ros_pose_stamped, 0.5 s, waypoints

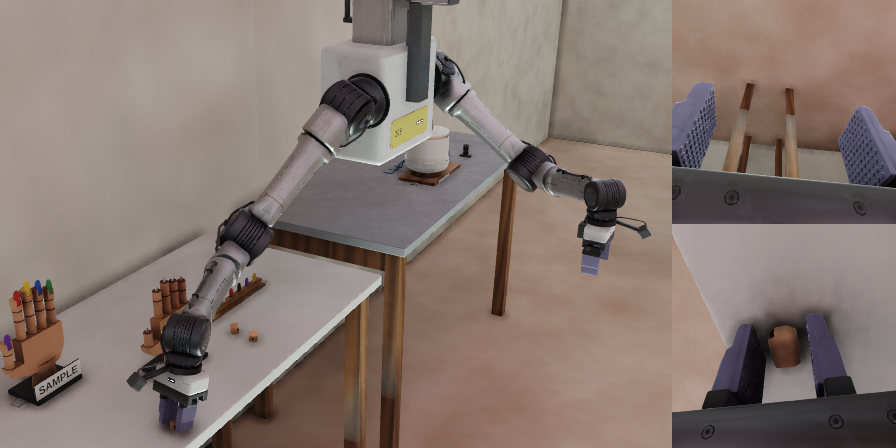R 21 -840 801, -2 -26 -96, -100 8 0, 34. L 576 53 915, 0 0 -100, 0 -100 0, 94. Camera 925 -1751 1719, -48 79 -38, 86 52 0
right_pose: {position: {x: 0.0210, y: -0.8401, z: 0.8006}, orientation: {x: 0.674, y: -0.727, z: 0.090, w: 0.098}}
right_gripper: {position: 0.0341}
left_pose: {position: {x: 0.5758, y: 0.0532, z: 0.9148}, orientation: {x: -1.000, y: 0.000, z: 0.000, w: 0.000}}
left_gripper: {position: 0.0940}

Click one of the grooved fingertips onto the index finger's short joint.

right_pose: {position: {x: 0.0211, y: -0.8410, z: 0.7979}, orientation: {x: 0.674, y: -0.726, z: 0.091, w: 0.099}}
right_gripper: {position: 0.0005}
left_pose: {position: {x: 0.5758, y: 0.0529, z: 0.9149}, orientation: {x: -1.000, y: 0.000, z: 0.000, w: 0.000}}
